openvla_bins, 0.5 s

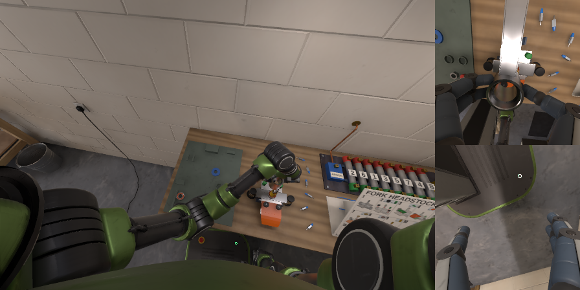R 206 710 957, 3 47 88, 37 -83 42, 126, tips 0 -75 146, 12 74 147, -12 74 147. L 262 156 725, -3 48 87, 98 19 -7, 40, tips 0 27 127, 12 -28 131, -12 -31 131. Base. Camera 1726, 0 -54 -84

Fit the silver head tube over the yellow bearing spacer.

128 128 128 128 128 128 255 128 128 128 128 128 128 128 128 128 132 136 133 128 128 128 50 128 128 128 128 129 127 128 128 128 128 128 128
